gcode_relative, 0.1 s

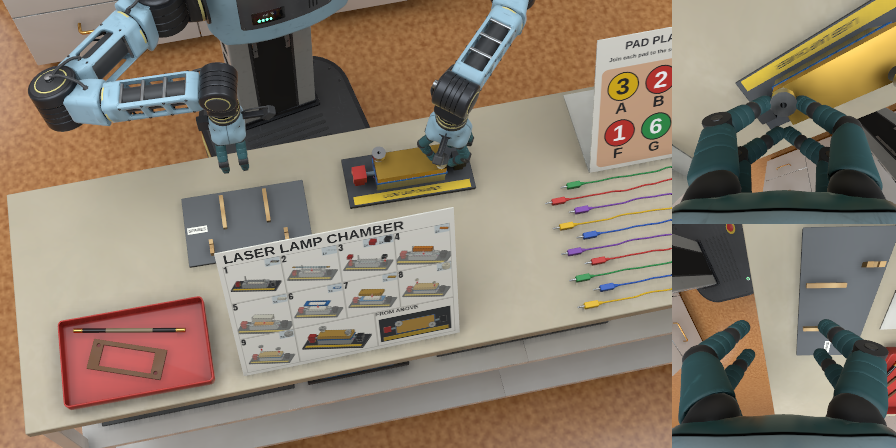R 350 -200 937, 0 0 -100, 98 -21 0, 70, tips 19 -43 131, 19 43 131, -19 43 131, -19 -43 131. L 490 190 892, 0 0 -100, -65 -76 0, 21, tips 19 18 131, 19 -19 131, -19 -6 127, -19 6 127. Base. Camera 1239 -310 2625, -36 13 -92, 36 93 -1

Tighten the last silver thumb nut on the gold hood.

T2 G91 G1 X3.5 Y1.0 Z0.0 A0.2 B0.2 C-12.4 S6.1
